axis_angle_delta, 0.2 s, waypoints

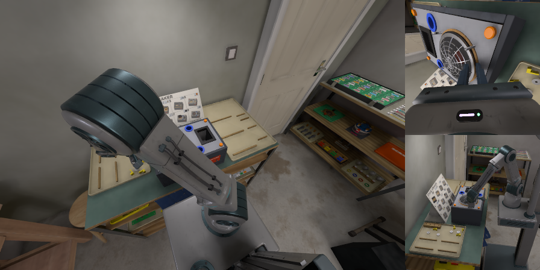R 411 163 1038, 15 -60 -78, -19 76 -62, 16. Base. Camera -7 118 1600, 58 -27 -77, -42 -91 0

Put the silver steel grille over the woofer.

position: 0.0 0.0 1.0; rotation: -0.89 -0.45 -0.01 0.9
base: 0.0 0.0 0.0
